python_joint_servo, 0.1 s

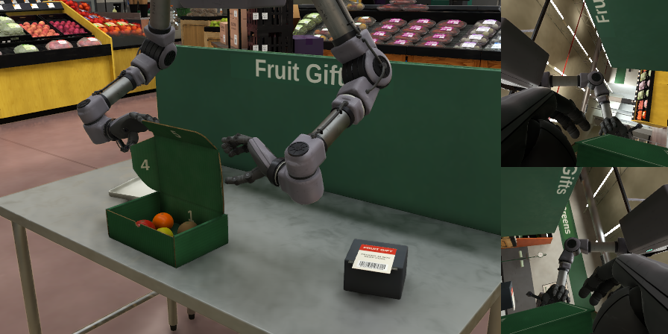R joints -26 27 92 123 -95 -156, 177 -163 1016, 35 87 -34, -56 49 67, 63, tips 15 8 124, 24 86 125, 5 86 125, -14 86 122, -36 86 110. L joints -24 26 91 121 -97 -155, 183 158 1016, 34 -88 -33, 58 47 -66, 63, tips 15 -8 124, 24 -86 125, 5 -86 125, -14 -86 122, -36 -87 109. Torso joints 697. Base. Camera 1109 1032 1423, -72 -63 -31, -66 76 -2
right.servo_j([-0.449, 0.475, 1.598, 2.142, -1.666, -2.723])
right.gripper.move(0.063)
right.move_thumb(0.015, 0.008, 0.124)
right.move_index(0.024, 0.086, 0.125)
right.move_middle(0.005, 0.086, 0.125)
right.move_ring(-0.014, 0.086, 0.122)
right.move_little(-0.036, 0.086, 0.110)
left.servo_j([-0.425, 0.456, 1.596, 2.116, -1.687, -2.708])
left.gripper.move(0.063)
left.move_thumb(0.015, -0.008, 0.124)
left.move_index(0.024, -0.086, 0.125)
left.move_middle(0.005, -0.086, 0.125)
left.move_ring(-0.014, -0.086, 0.122)
left.move_little(-0.036, -0.087, 0.109)
torso.move(0.697)
base.move(0.000, 0.000, 0.000)

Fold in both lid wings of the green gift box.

right.servo_j([-0.453, 0.417, 1.634, 2.083, -1.662, -2.729])
right.gripper.move(0.074)
right.move_thumb(0.015, 0.001, 0.124)
right.move_index(0.025, 0.093, 0.125)
right.move_middle(0.005, 0.092, 0.125)
right.move_ring(-0.015, 0.092, 0.122)
right.move_little(-0.037, 0.090, 0.109)
left.servo_j([-0.433, 0.400, 1.629, 2.062, -1.687, -2.715])
left.gripper.move(0.073)
left.move_thumb(0.015, -0.001, 0.124)
left.move_index(0.025, -0.092, 0.125)
left.move_middle(0.005, -0.092, 0.125)
left.move_ring(-0.015, -0.092, 0.122)
left.move_little(-0.037, -0.092, 0.108)
